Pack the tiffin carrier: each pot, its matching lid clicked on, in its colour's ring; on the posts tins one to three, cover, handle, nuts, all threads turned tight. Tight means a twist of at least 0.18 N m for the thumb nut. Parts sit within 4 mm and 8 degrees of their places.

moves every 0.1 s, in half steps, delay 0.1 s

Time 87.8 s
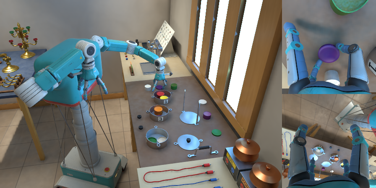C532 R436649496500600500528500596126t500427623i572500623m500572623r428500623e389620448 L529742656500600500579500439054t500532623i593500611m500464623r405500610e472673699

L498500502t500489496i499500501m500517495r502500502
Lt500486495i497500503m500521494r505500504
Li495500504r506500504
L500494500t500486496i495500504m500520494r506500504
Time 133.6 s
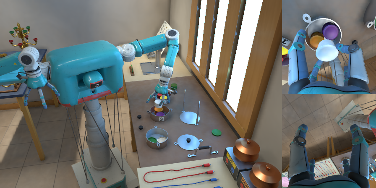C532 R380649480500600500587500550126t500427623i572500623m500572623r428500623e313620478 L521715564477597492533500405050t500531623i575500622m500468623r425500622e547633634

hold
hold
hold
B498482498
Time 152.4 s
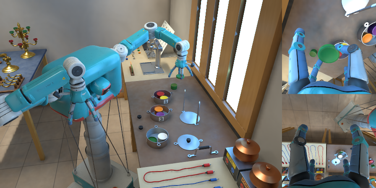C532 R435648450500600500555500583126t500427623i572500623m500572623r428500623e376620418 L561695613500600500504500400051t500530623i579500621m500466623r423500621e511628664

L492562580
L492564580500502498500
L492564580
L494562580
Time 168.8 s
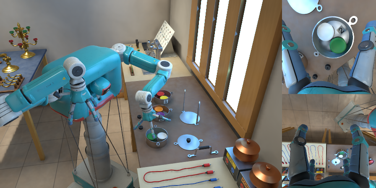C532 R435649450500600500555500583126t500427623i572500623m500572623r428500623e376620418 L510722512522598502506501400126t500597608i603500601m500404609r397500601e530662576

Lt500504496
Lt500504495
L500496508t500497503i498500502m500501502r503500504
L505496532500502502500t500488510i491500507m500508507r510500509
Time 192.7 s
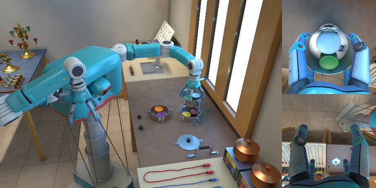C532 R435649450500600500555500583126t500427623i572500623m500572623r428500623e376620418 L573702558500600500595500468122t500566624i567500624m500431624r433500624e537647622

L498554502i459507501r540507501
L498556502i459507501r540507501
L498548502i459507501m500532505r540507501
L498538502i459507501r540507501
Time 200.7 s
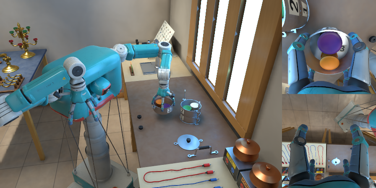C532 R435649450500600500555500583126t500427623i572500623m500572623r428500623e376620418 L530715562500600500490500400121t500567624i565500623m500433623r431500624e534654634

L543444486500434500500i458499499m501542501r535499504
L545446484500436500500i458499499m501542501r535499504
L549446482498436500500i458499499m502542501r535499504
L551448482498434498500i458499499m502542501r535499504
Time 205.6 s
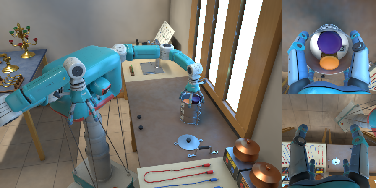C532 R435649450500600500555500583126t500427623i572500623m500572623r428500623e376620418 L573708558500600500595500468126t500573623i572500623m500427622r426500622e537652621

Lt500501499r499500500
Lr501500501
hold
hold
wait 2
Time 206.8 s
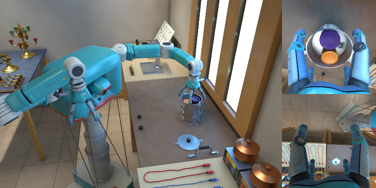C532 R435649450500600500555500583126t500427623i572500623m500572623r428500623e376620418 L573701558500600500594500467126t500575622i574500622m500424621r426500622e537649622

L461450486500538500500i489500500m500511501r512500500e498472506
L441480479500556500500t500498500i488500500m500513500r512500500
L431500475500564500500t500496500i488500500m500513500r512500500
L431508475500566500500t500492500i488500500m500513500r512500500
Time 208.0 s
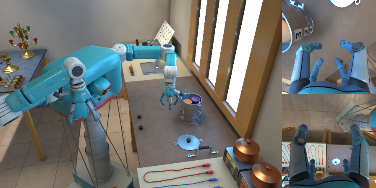C532 R435649450500600500555500583126t500427623i572500623m500572623r428500623e376620418 L536707544500600500498500400059t500542623i531500623m500469623r470500623e538651617

L496572500500504500500t500488500r502500500
L498552502t500496499i490500498m500509498r509500498
L498526502t500498500i499500500m500501500r501500500
Lt500495499i494500498m500506498r506500498
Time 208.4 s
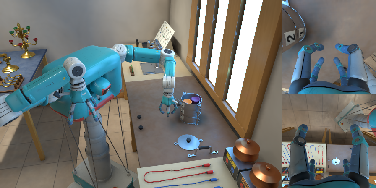C532 R435649450500600500555500583126t500427623i572500623m500572623r428500623e376620418 L535721544500600501495501400043t500531623i525500623m500474622r475500623e537659616

L500498500t500487496i486500494m500514494r514500494
Lt500499500i501500500m500501500r499500500
Lt500503501i507500502m500493502r493500502 B501500499
Lm500490504 B509500492
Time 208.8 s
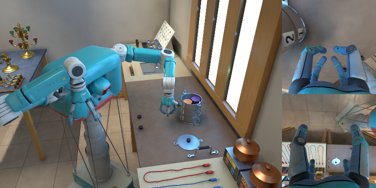C532 R435649450500600500555500583126t500427623i572500623m500572623r428500623e376620418 L535721544500600500495500400031t500524621i519500620m500481620r480500620e537660616

Lt500502501 B524500479
R504500496 B538499465
R506502492 L504502492 B545499458
L500498498 B546499456
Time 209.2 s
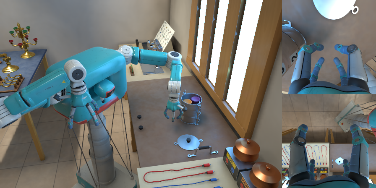C532 R438649442500600500561500580126t500427623i572500623m500572623r428500623e377620415 L544722528500600500488500401042t500528623i527500623m500473623r473500623e548660604

B538497468
B525496484
L496496506
L496494510
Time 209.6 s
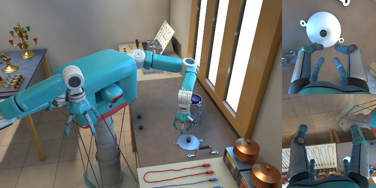C532 R439649432499600500569500573126t500427623i572500623m500572623r428500623e374620412 L552722507500600501478501402042t500528623i528500623m500472623r472500623e566660579

hold
hold
hold
hold
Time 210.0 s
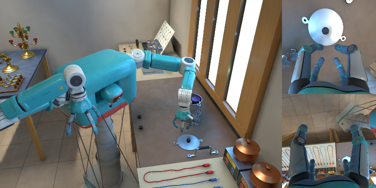C532 R440649433500600500567500574126t500427623i572500623m500572623r428500623e376620410 L553721510500600500480500402042t500528623i528500623m500472623r472500623e566660581

hold
hold
R500498500
hold
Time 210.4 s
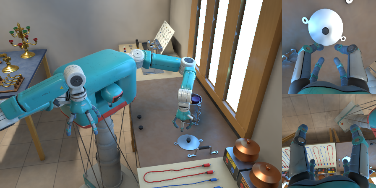C532 R440649433500600500567500574126t500427623i572500623m500572623r428500623e377620410 L553721510500600500480500402042t500528623i528500623m500472623r472500623e566660581

L502498500500504500500 B500500500
L508500494500512500500
L515504485500522500500
L521508481500530500500
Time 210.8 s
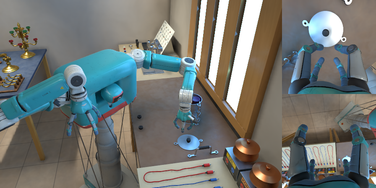C532 R441649433500600500567500574126t500427623i572500623m500572623r428500623e377620410 L554722509500600500474500404042t500528623i528500623m500472623r472500623e566660580

L525508481500534500500
L525508479500536500500
L523508479500534500500
L519506485498526500500
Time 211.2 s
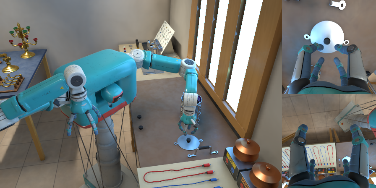C532 R440649433500600500567500574126t500427623i572500623m500572623r428500623e377620410 L560724504500600500450500413042t500528623i528500623m500472623r472500623e566661576

L512502491498518500500
hold
hold
hold
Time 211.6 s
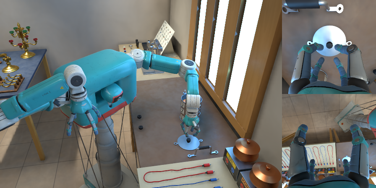C532 R440649433500600500567500574126t500427623i572500623m500572623r428500623e377620410 L562725502500600500441500419042t500528623i528500623m500472623r472500623e565661574

L500518500
L500540498
L498548498
L498544498t500496500i497500500m500505500r503500500
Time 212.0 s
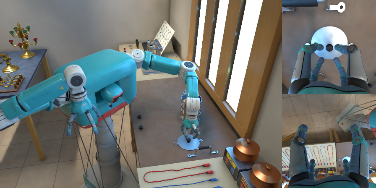C532 R440649433500600500567500574126t500427623i572500623m500572623r428500623e377620410 L562730502500600500441500419042t500528623i528500623m500472623r472500623e565663574

L498534502t500495500i496500500r504500500
L498522502i496500500m500505500r504500500
L500510500t500495500i496500500m500506500r504500500
L500502500t500495500i496500500m500505500r504500500
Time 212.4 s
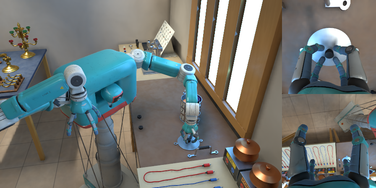C532 R440649433500600500567500574126t500427623i572500623m500572623r428500623e377620410 L562738502500600500441500419034t500524623i524500623m500477623r475500623e564667573

Lt500495500i496500500m500506500r504500500
Lt500495500i496500500m500506499r504500500
Lt500495500i496500500m500506500r504500500
Lt500495500i495500500m500501500r504500500
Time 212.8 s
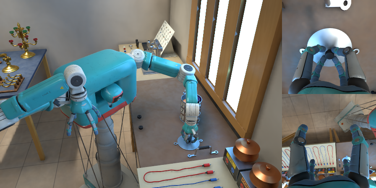C532 R440649433500600500567500574126t500427623i572500623m500572623r428500623e377620410 L562739502500600500441500419021t500517623i520500623m500483623r480500623e563668572

Lt500501500i495500500r505500500
Li495500500r499500500
Li495500500
Lt500495498i495500497m500507497r506500497
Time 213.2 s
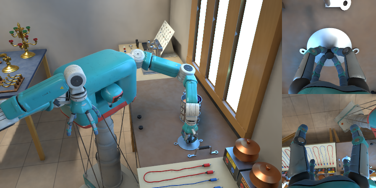C532 R440649433500600500567500574126t500427623i572500623m500572623r428500623e377620410 L562738502500600500441500419022t500518624i515500624m500483624r481500624e563668572

Lt500489496i489500494m500514494r515500494
Lt500486493i484500490m500519489r520500490
Lt500488494m500518490
L500498502
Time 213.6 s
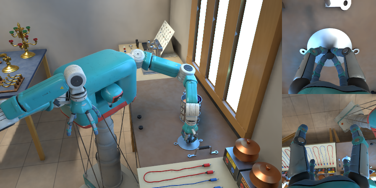C532 R440649433500600500567500574126t500427623i572500623m500572623r428500623e377620410 L562739502500600500441500419018t500515623i514500622m500484623r482500623e563668572

Lr518500491
hold
hold
L498480500500496500500
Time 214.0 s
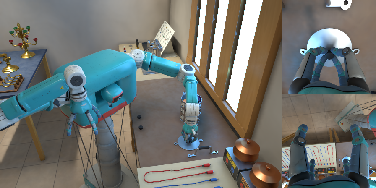C532 R440649433500600500567500574126t500427623i572500623m500572623r428500623e377620410 L562739502500600500441500419017t500515623i513500622m500485623r483500623e563668573

L498460502500492500500
L498436502500476500500
L498418504500456500500t500487494i484500491m500519490r520500490
L499406512500442500500t500486492i482500489m501521488r522500488
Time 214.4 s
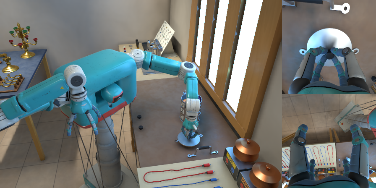C532 R440649433500600500567500574126t500427623i572500623m500572623r428500623e377620410 L562731502500600500449500414017t500515623i513500622m500485623r482500623e564664573

L499402522500434500500t500484491i480500488m501523486r524500486
L499408532500432500500t500483490i479500487m501524485r525500485
L498414542500430500500m501524485
L500422554500430500500m501524485
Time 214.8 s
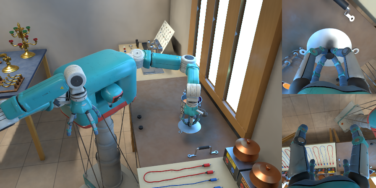C532 R440649433500600500567500574126t500427623i572500623m500572623r428500623e377620410 L562709507500600500500500400017t500515623i513500622m500485623r483500623e567655579

L499430562500430500500
L499440572500430500500
L498450582500430500500
L498458592500432502500
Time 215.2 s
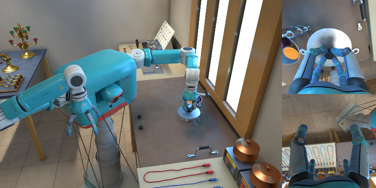C532 R440649433500600500567500574126t500427623i572500623m500572623r428500623e377620410 L562695521501600499550499414017t500515623i513500622m500485623r483500623e567647592

L500466598500434502500
L500472598500436500500
L498476594500440500500
L499480578502452500500i480499488m501524485r525499485
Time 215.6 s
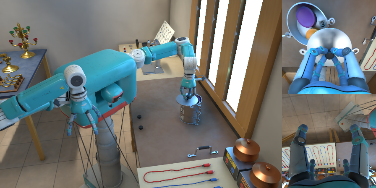C532 R440649433500600500567500574126t500427623i572500623m500572623r428500623e377620410 L562689542501600499585499448017t500515623i513500622m500485623r483500623e562638613

L499484558502466500500
L499490530500482502500
L500494508500494502500
L500498500
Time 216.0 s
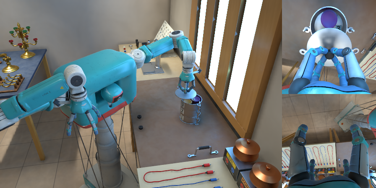C532 R440649433500600500567500574126t500427623i572500623m500572623r428500623e377620410 L562686553500600500595500468017t500515623i513500622m500485623r483500623e554632625

hold
L502498502
L518502511i480499488m501524485r525499484
L533508519498500498500i480499488m501524485r525499484
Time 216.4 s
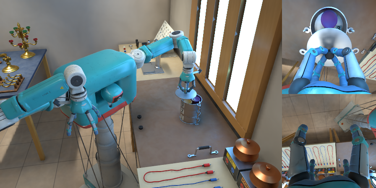C532 R440649433500600500567500574126t500427623i572500623m500572623r428500623e377620410 L563687553500600500595500468017t500515623i513500622m500485623r483500623e554632625

L541512526i480499489m501524486r525499485
L543514528498502498500i480499488m501524485r525499485
L531518519i480499488m502524485r525499485
L520520511i480499488m502524485r525499485
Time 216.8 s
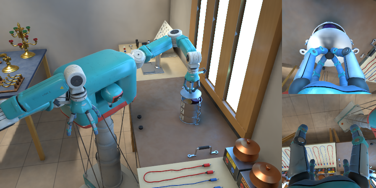C532 R440649433500600500567500574126t500427623i572500623m500572623r428500623e377620410 L572690558501600499594499467017t500515623i513500622m500485623r483500623e552631628

L508518504498500500500i480499488m502524485r525499485
L502514502i480499488m502524485r525499485
L498510502i480499488m502524485r525499485
L498508500i480498488m502524485r525499485
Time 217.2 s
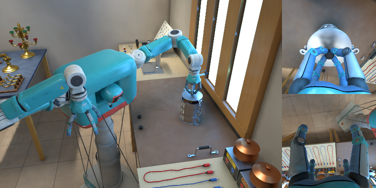C532 R440649433500600500567500574126t500427623i572500623m500572623r428500623e377620410 L573694559501600498594499467017t500515623i513500622m500485623r483500623e552632629

L498504500i480498488m502524485r525498485
Li480498488m502524485r525498485
Li480498488m502524485r525498485
Li480498488m502524485r525498485
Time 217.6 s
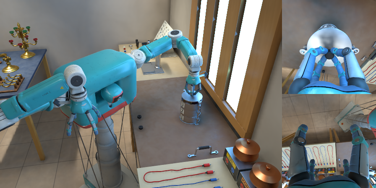C532 R440649433500600500567500574126t500427623i572500623m500572623r428500623e377620410 L573696559501600498594499467017t500515623i513500622m500485623r483500623e552632629

L500498502i480498488m502524485r525498485
L500506502i481498488m502524485r525498485
L500514500i481498488m502524485r525498485
L498516500i481498488m502524485r525498485
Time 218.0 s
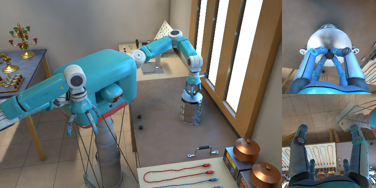C532 R440649433500600500567500574126t500427623i572500623m500572623r428500623e377620410 L573697559501600498594499467017t500515623i513500622m500485623r483500623e552633629

L498514500t500487493i485498492m502519490r520499490
L498508500t500496498i495499498m501507497r507499497
Lt500501500i501500500m500499500r499500500
L500498502t500502500i502500500m500498500r498500500
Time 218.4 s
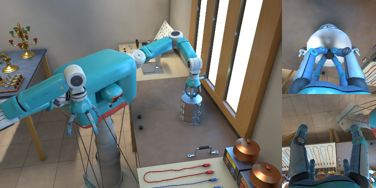C532 R440649433500600500567500574126t500427623i572500623m500572623r428500623e377620410 L573700559501600498594499467018t500515623i513500622m500484623r482500623e552634629

Lt500503500i503500500m500497500r497500500
Lt500504500i504500500m500496500r497500500
Lt500509500i511500500m500490500r491500500
Lm500492500r494500500
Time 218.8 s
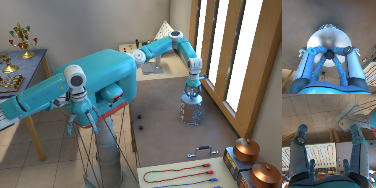C532 R440649433500600500567500574126t500427623i572500623m500572623r428500623e377620410 L573700559501600498594499467025t500519623i517500623m500481623r479500623e552634629

hold
Li504500501
hold
hold
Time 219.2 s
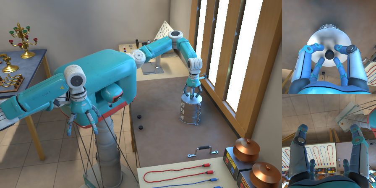C532 R440649433500600500567500574126t500427623i572500623m500572623r428500623e377620410 L573700559501600498594499467040t500527623i526500623m500474623r473500623e552634629

hold
hold
L498472500500496500500t500506500i506500500m500493500r494500500
L498448492500488500500
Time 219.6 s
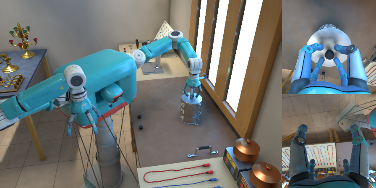C532 R440649433500600500567500574126t500427623i572500623m500572623r428500623e377620410 L573700559501600498594499467040t500527623i527500623m500473623r473500623e552634629

L500446462500468500500t500505500e519500469
L503462428500450500500m500498500r497500500e541520438
L506490404500446500500e552538412
L507516398502450500500e548544406
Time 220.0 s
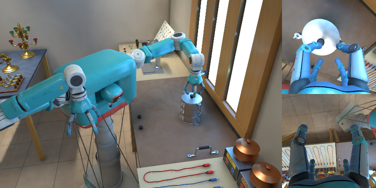C532 R440648433500600500567500574126t500427623i572500623m500572623r428500623e377620410 L574690548501600499600499494052t500533623i533500623m500467623r467500623e557634622

L505532398500454502500
L502538400500456500500
L504540402500458500500
L504542402500460500500
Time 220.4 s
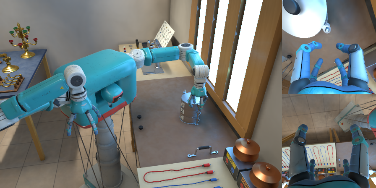C532 R440649433500600500567500574126t500427623i572500623m500572623r428500623e377620410 L575698526501600500596499528053t500533623i533500623m500467623r467500623e566644601

L504544404498460500500
L504542402498460500500
L504542402500462500500
L504542404500462500500
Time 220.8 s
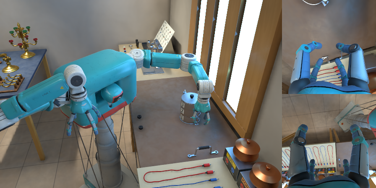C532 R440649433500600500567500574126t500427623i572500623m500572623r428500623e377620410 L576708504500600500583500556053t500533623i533500623m500467623r467500623e567652579

L504542404498462498500
L504540410498462498500
L503532424498470500500
L502522446500478500500
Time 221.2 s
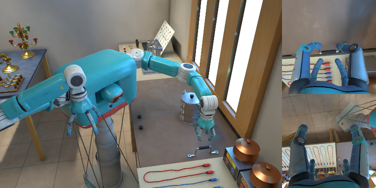C532 R440649433500600500567500574126t500427623i572500623m500572623r428500623e377620410 L577716485500600500566500575053t500533623i533500623m500467623r467500623e561658556

L501510472500488500500
hold
hold
hold
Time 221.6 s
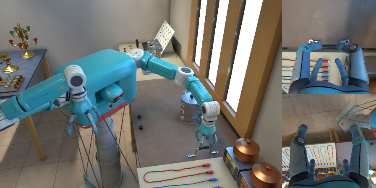C532 R440649433500600500567500574126t500427623i572500623m500572623r428500623e377620410 L578720478500600501558500581053t500533623i533500623m500467623r467500623e556659546

hold
hold
L498520502
L498542502500498500500
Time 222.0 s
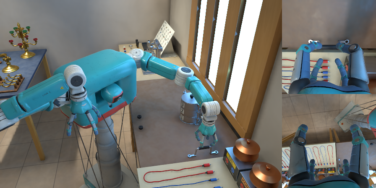C532 R440649433500600500567500574126t500427623i572500623m500572623r428500623e377620410 L578720478500600500558500581053t500533623i533500623m500467623r467500623e556659547

L498552502
L500546500t500496500i495500500m500505500r505500500
L498538500t500488500i487500500m500512500r513500500
L498524500t500488500m500512500
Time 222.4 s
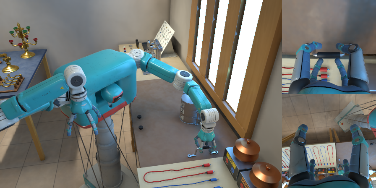C532 R440649433500600500567500574126t500427623i572500623m500572623r428500623e377620410 L578730478499600501558500582051t500532623i532500623m500468623r468500623e554664545

L498510500t500488500i487500500m500513500r513500500
L500502502t500495500i495500499m500506499r505500499
Lt500495498i492500497m500508497r508500497
Lt500497500i496500500m500504500r504500500
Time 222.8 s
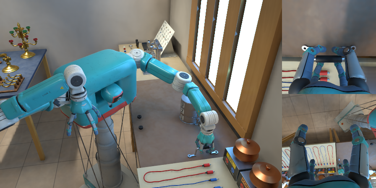C532 R440649433500600500567500574126t500427623i572500623m500572623r428500623e377620410 L578734478500600501558500582023t500518623i518500623m500482623r481500623e553666545

Lt500498499i497500499m500503499r503500499
Lt500496498i494500497m500506497r506500497
Lt500501500i499500500m500499500r500500501
Lt500498500i496500499m500503499r504500499
